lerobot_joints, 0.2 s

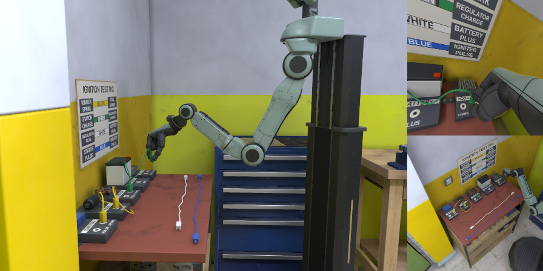R joints 32 19 109 -2 -84 28, 623 -307 108, 29 12 -95, 57 -82 6, 1, tips 20 41 148, 21 70 150, 8 53 76, -13 51 67. Torso joints 669. Base. Camera 900 1191 413, -33 -94 -14, -94 33 0
{"j1.pos": 32.0, "j2.pos": 19.2, "j3.pos": 108.8, "j4.pos": -1.9, "j5.pos": -84.1, "j6.pos": 28.2, "grip.pos": 1, "thumb_x.pos": 19.6, "thumb_y.pos": 41.4, "thumb_z.pos": 148.4, "index_x.pos": 21.4, "index_y.pos": 70.3, "index_z.pos": 150.1, "middle_x.pos": 8.4, "middle_y.pos": 53.0, "middle_z.pos": 76.0, "ring_x.pos": -13.4, "ring_y.pos": 50.7, "ring_z.pos": 67.3, "t1.pos": 669.3, "forward.pos": 0.0, "left.pos": 0.0, "turn_left.pos": 0.0}

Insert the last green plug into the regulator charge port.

{"j1.pos": 33.8, "j2.pos": 18.3, "j3.pos": 106.4, "j4.pos": 3.0, "j5.pos": -79.0, "j6.pos": 34.1, "grip.pos": 0, "thumb_x.pos": 20.9, "thumb_y.pos": 52.0, "thumb_z.pos": 145.6, "index_x.pos": 23.1, "index_y.pos": 58.6, "index_z.pos": 146.3, "middle_x.pos": 8.4, "middle_y.pos": 54.0, "middle_z.pos": 76.0, "ring_x.pos": -13.4, "ring_y.pos": 51.6, "ring_z.pos": 67.3, "t1.pos": 669.3, "forward.pos": 0.1, "left.pos": 0.0, "turn_left.pos": 0.0}
